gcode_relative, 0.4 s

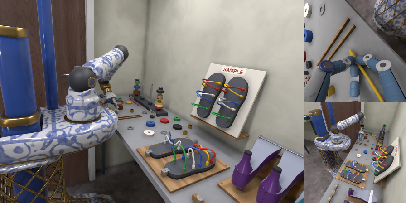R 305 281 16, 14 -68 -72, -15 70 -70, 5, tips 0 -9 147, 10 5 147, -11 5 147. Base. Camera -50 -770 451, 50 82 -29, 86 -50 9

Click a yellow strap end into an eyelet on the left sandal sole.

G91 G1 X0.7 Y-3.5 Z39.4 A0.3 B-0.1 C0.0 S0.0
M100 (thumb) 0.0 -0.3 -0.4
M100 (index) -4.9 -2.7 0.3
M100 (middle) 5.2 -2.7 0.3
